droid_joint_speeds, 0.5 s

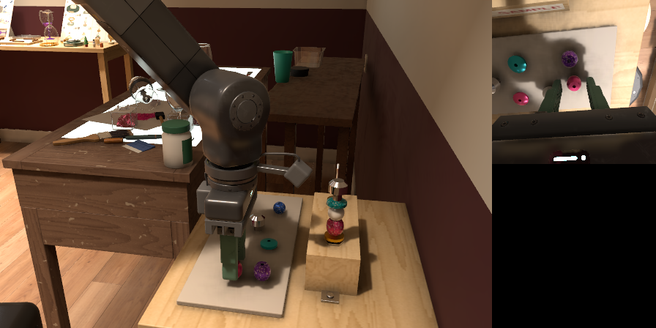R joints -31 34 105 0 41 44, 435 151 833, 0 0 -100, -23 -97 0, 38. Torso joints 398. Camera 435 -389 1204, 3 92 -38, 100 -3 0

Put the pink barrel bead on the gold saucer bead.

[0.00, 0.03, 0.01, 0.00, -0.04, 0.00, 0.91, 0.000]
